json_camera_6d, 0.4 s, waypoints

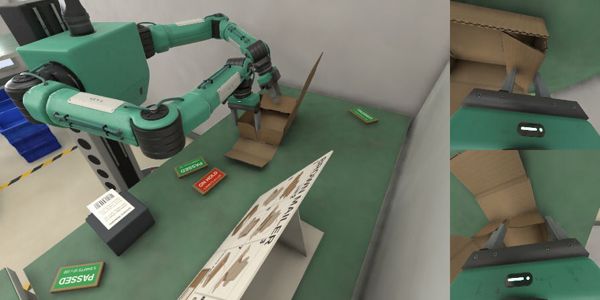R 83 -97 845, 19 79 59, -78 -24 57, 86. L 228 -223 960, 50 78 37, 50 -61 62, 38. Base. Camera 1339, -7 -75 -66
{"right": {"position": [0.083, -0.097, 0.845], "rotation": [-0.593, 0.565, -0.573, -0.783, -0.241, 0.573], "gripper": 0.086}, "left": {"position": [0.228, -0.223, 0.960], "rotation": [-0.709, 0.125, 0.694, 0.498, -0.608, 0.618], "gripper": 0.038}, "base": [0.000, 0.000, 0.000]}

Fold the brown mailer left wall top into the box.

{"right": {"position": [0.083, -0.096, 0.846], "rotation": [-0.593, 0.564, -0.574, -0.784, -0.242, 0.572], "gripper": 0.086}, "left": {"position": [0.235, -0.212, 0.966], "rotation": [-0.715, 0.135, 0.686, 0.483, -0.614, 0.624], "gripper": 0.037}, "base": [0.000, 0.000, 0.000]}
